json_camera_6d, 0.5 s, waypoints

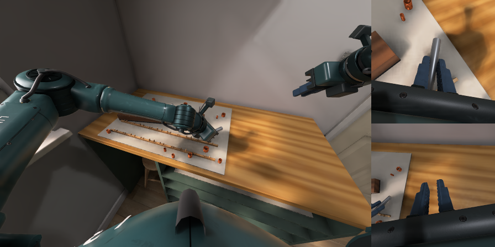R 361 -97 385, 2 14 99, 100 1 -2, 15. L 113 33 517, 57 24 79, 51 65 -56, 14. Base. Head 1 42. Camera 417, 0 -74 -67
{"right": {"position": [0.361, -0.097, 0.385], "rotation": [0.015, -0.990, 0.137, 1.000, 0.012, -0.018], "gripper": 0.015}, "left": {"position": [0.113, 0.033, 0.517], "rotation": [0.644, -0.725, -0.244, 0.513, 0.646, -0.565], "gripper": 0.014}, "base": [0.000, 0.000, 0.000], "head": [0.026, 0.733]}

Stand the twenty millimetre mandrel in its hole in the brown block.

{"right": {"position": [0.360, -0.097, 0.384], "rotation": [0.015, -0.991, 0.137, 1.000, 0.012, -0.019], "gripper": 0.015}, "left": {"position": [-0.014, 0.005, 0.494], "rotation": [0.898, 0.014, -0.440, -0.078, 0.989, -0.126], "gripper": 0.000}, "base": [0.000, 0.000, 0.000], "head": [0.027, 0.733]}
